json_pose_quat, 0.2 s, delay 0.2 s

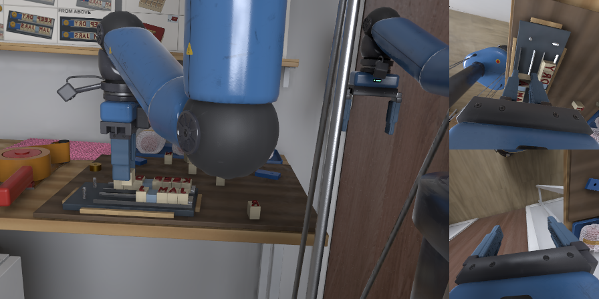R 571 -93 137, 0 0 -100, 0 100 0, 94. L 311 390 78, 1 0 -100, 100 6 1, 25. Base. Camera -300 190 288, 97 4 -25, 6 -100 6
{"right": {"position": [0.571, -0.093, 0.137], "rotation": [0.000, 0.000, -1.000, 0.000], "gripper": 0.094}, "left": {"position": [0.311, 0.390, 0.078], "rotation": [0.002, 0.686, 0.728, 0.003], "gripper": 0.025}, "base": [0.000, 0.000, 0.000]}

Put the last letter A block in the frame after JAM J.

{"left": {"position": [0.311, 0.387, 0.051], "rotation": [0.002, 0.685, 0.728, 0.002], "gripper": 0.012}}
